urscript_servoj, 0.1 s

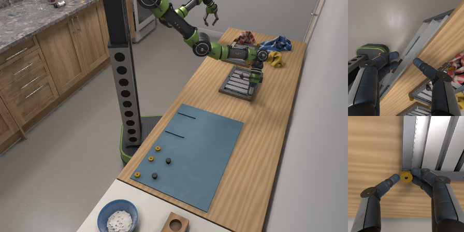R joints 3 38 45 -37 -98 -70, 652 -312 906, 0 1 -100, 39 92 1, 25, tips 0 -22 145, 12 20 147, -12 20 146. L joints 34 15 97 23 -79 146, 541 476 997, 0 -1 -100, 100 -4 0, 30, tips 0 24 145, 12 -23 146, -12 -23 147. Torso joints 737. Base. Camera 103 -1499 1904, 5 72 -69, 100 -8 0
servoj([0.0485, 0.6672, 0.7915, -0.6439, -1.7074, -1.2242]) # right
rq_move(205) # right
set_thumb([0.000, -0.022, 0.145]) # right
set_index([0.012, 0.020, 0.147]) # right
set_middle([-0.012, 0.020, 0.146]) # right
servoj([0.5897, 0.2626, 1.6996, 0.4015, -1.3800, 2.5563]) # left
rq_move(195) # left
set_thumb([0.000, 0.024, 0.145]) # left
set_index([0.012, -0.023, 0.146]) # left
set_middle([-0.012, -0.023, 0.147]) # left
set_torso([0.737])
set_base([0.000, 0.000, 0.0000])

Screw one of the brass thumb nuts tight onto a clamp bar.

servoj([0.0461, 0.4852, 1.1005, -0.6684, -1.3803, -1.8293]) # right
rq_move(194) # right
set_thumb([0.000, -0.024, 0.145]) # right
set_index([0.012, 0.024, 0.146]) # right
set_middle([-0.012, 0.023, 0.146]) # right
servoj([0.5892, 0.2631, 1.6980, 0.4010, -1.3788, 2.5563]) # left
set_thumb([0.000, 0.023, 0.145]) # left
set_index([0.012, -0.022, 0.146]) # left
set_base([0.000, 0.000, 0.0005])
